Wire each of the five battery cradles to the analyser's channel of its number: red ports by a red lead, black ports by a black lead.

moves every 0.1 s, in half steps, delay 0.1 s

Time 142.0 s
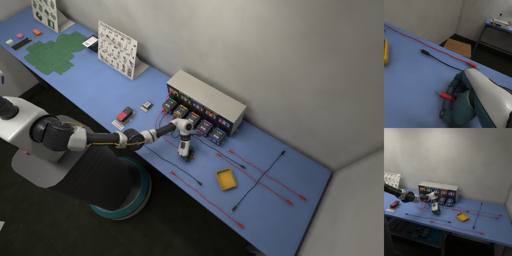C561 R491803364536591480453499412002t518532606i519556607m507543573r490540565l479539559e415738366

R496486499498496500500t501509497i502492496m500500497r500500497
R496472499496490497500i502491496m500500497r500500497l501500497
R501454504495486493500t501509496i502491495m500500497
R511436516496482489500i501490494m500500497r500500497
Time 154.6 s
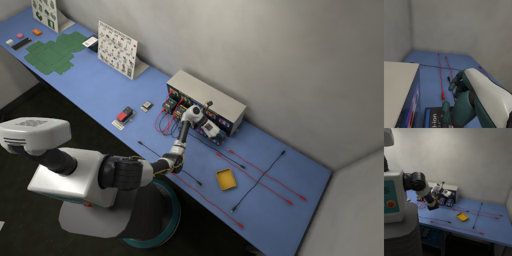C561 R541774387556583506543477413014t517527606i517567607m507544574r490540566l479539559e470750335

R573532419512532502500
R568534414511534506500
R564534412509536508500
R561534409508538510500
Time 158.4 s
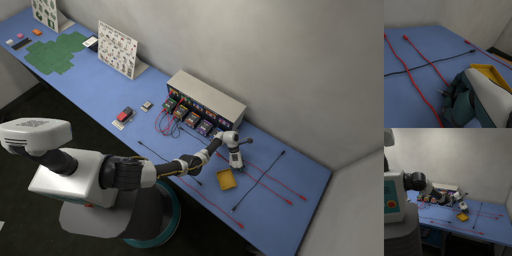C561 R569800350545589494491497400000t517536605i518557607m507544570r490540562l479540556e490739328

R477422516487478469500t501507497i502491496m500500497r500500497l500500498
R464412520485470459500t502510495i502489494m500500497r500500497l500500498
R450408522486466451500t502512494i502488493m500500497l500500498
R436406519489464445500t502513493i502487492m500500497r500501498l500501498
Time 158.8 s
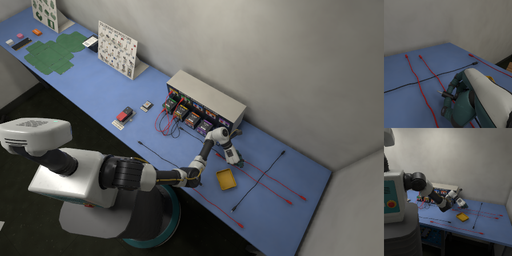C561 R565785353564577496506489401000t517535605i519557607m507544567r491540559l479540553e488744318

R432406517494464444500t502515492i502485491m500500497
R430404516497466445500m500501498r499501498
R426400516499468445500t503516492i503484491m500501498r499501499l500501499
R426396516501474447500m500501499
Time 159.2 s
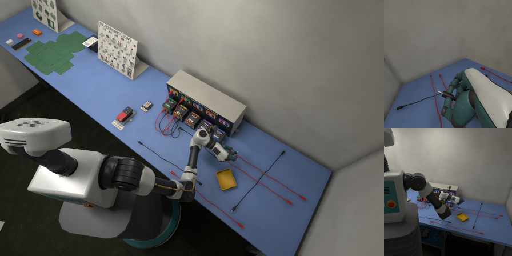C561 R551762357589544514526479406000t517535605i519557607m507544563r490541557l479541552e480751300

R429398514503480448500
R432396517507486448500r500502499
R434398519509490449500
R437398522509494449500
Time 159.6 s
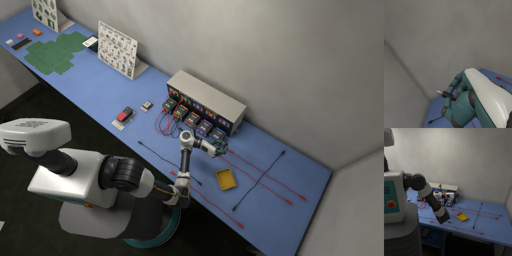C561 R539743360596515525528474408000t517535605i519556608m507545563r490542556l478541551e476753295

R437396524509498449500
R439394526509502447500
R440396528509504447500
R438398530511508447500
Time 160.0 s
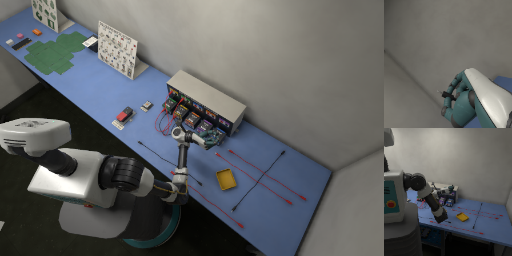C561 R525718365593474524517472406000t517535605i519556608m507545563r490543556l478541551e474755302

R436400531511510447500
R431404535511512449500
R424410538511512451500
R417420544512512455500
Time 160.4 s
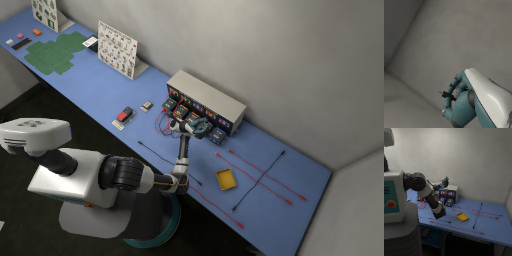C561 R510698371580441513499477403000t517535605i519556608m507545563r490543556l478541551e474754316

R410430551509512459500
R405440556510512465500
R403446558511510473500
R400448562512508480500
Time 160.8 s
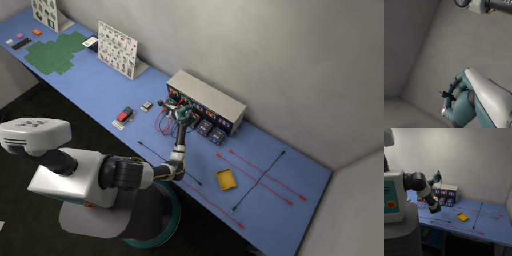C561 R493686380566425503488485402000t517535605i519556608m507545563r490543556l478541551e469753329

R398448561511506484500
R396448561510504488500
R398448559510500492500
R398448559509498493500
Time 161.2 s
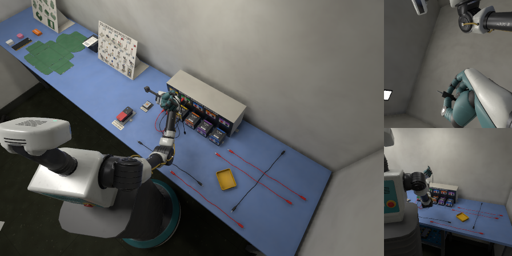C561 R472676392558419494482495402000t517535605i519556608m507545563r490543556l478541551e455749347

R401448558507496493500
R413456548505496493500
R431464535503494494500
R460478517501496496500
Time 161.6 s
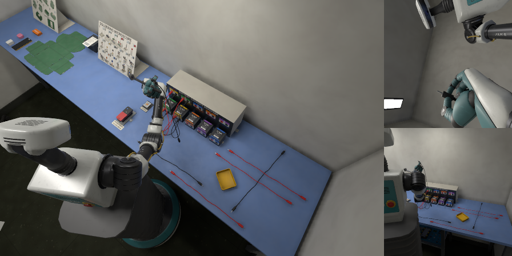C561 R453667403555417491484501401000t517535605i519556608m507545563r490543556l478541551e441740361

R485488505t503515493i503486491l500501500
R496496499t502510496i502490494
Rt502507498i502493496m500501499
Rt502507497
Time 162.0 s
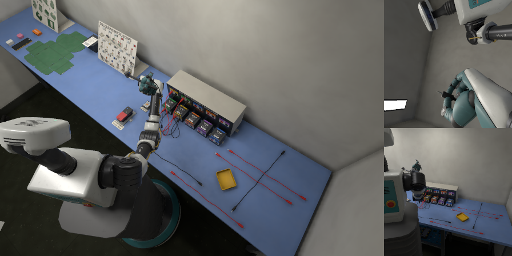C561 R450665405554416491486501401001t517535606i519557608m507545563r490543556l478542551e438737364

hold
hold
R496498497
hold
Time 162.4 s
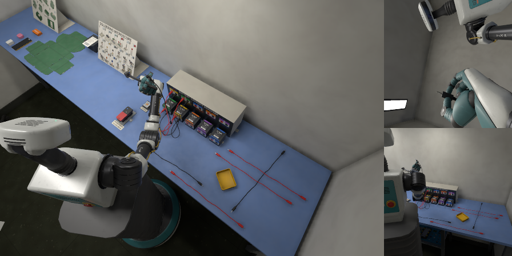C561 R450665405554416491486501401001t517535606i520557608m507546562r490543556l478542551e438737364

hold
hold
hold
hold
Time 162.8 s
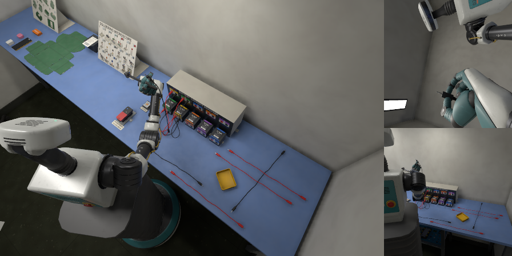C561 R450665405554416491486501401001t517535606i520557608m507546562r490543556l478542551e438738364

B500505495
B501514484
B502527470
B503539456
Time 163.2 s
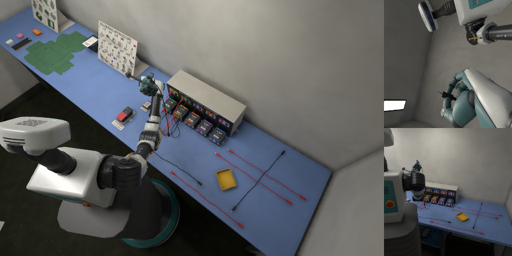C561 R451666404554416490483501401001t517535606i520557608m507546562r490543556l478542551e436737363

B505549446
B506557437
B507561432
B507563429
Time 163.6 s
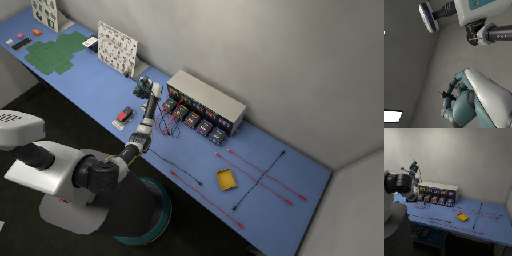C561 R442665397550416480465501406001t517535606i520557608m507546562r490543556l478542551e422737360

B507562430
B506559433
B506554439
R500498498 B505547447
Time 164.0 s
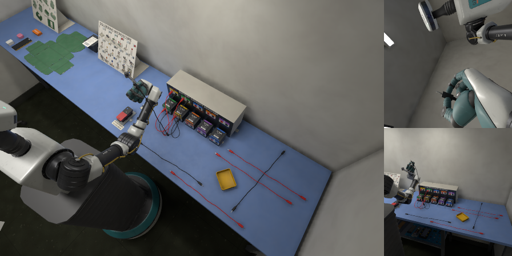C561 R435665392545416471447501415001t517535606i520557608m507546562r490543556l478542551e408737359

B504538457
B502525471
B501513485
hold
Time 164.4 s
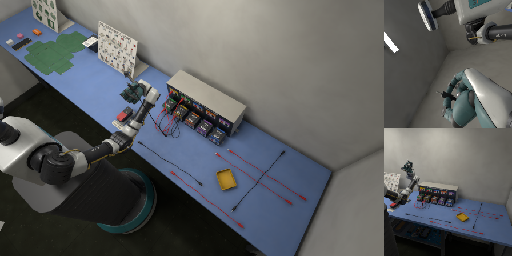C561 R431665392543416467440501420001t517535606i520557608m507546562r490543556l478542551e402738360

hold
hold
hold
Rt503508497i500492495m500499501
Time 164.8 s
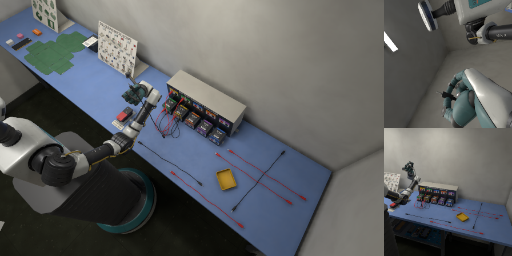C561 R433666390543416466439501421001t517535606i520557608m507546562r490543556l478542551e401738360

hold
hold
hold
hold
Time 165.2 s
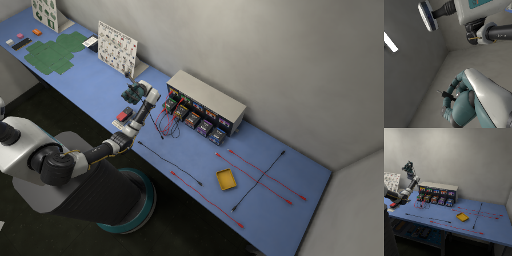C561 R432665391543416466439501420001t518535606i518557608m507545563r490543556l478542551e401738360

hold
hold
R494496501
hold
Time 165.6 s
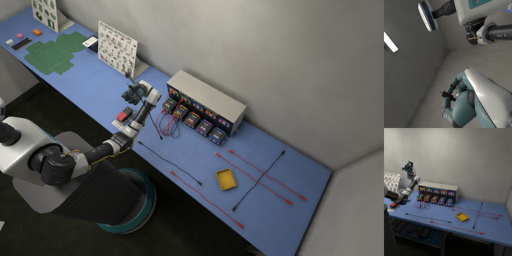C561 R432665390543416466439501420001t518535606i518557608m507545563r490543556l478542551e401738360

hold
hold
hold
hold
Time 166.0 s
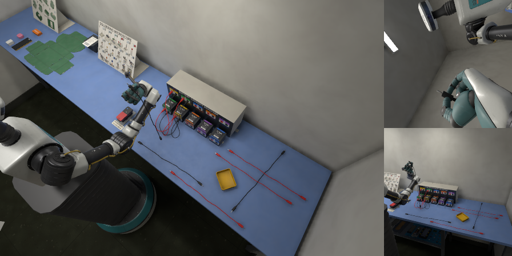C561 R432665390543416466439501420001t518535606i518557608m507545563r490543556l478542551e401738360

hold
R493514515493500505500
R491536531484498509500
R491564549477496514500
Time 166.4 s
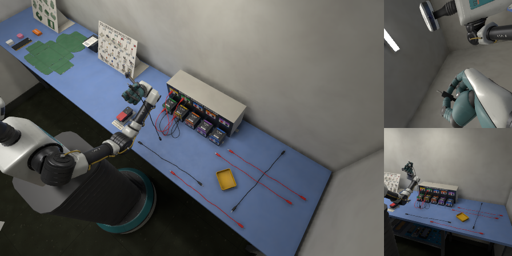C561 R432669393546416471440495420001t518535606i518557608m507545563r490543556l478542551e399739360

R494582558471496515500
R500602549468498519500
R503612529468498521500
R504616511470498523500
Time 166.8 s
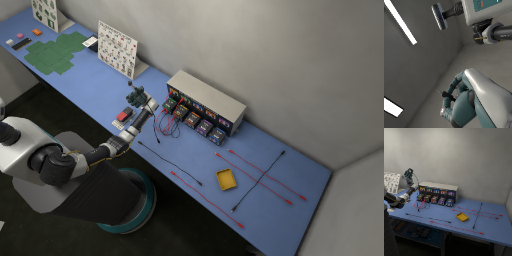C561 R433689404557418490444471423001t519534606i518557608m507545563r490543556l478542551e393745355

R504610499469500525500
R521582496468508535500
R543548495466516545500
R563530489474520554500
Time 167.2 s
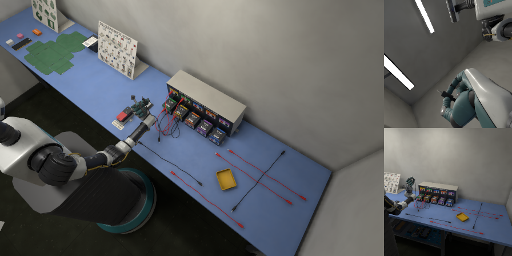C561 R437707404572431503450446433001t519534606i518557608m507545563r490543556l478542551e387752347

R573534478486520558500t501509496
R579544467495518562500t501511495i502490494
R580550459503516565500t501512494i503489493
R579556453511514567500t501514493i503487492
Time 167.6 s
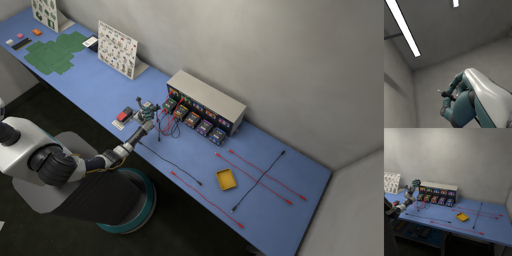C561 R456718398596471496474421445001t518535606i521557608m507545563r490543556l478542551e383756342

R576560450517512566500t502515492i501486490
R568564449523508565500t503516491i497485489
R559562451527506564500t504516491i502485490
R550562458532502562500
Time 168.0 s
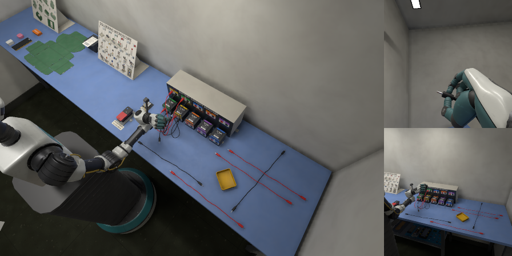C561 R471734388598517490506425435000t517536605i519556607m507545563r490543556l478542551e382756341

R542558467534500561500
R530554479537496557500
R522550492539494556500
R511546506541490554500
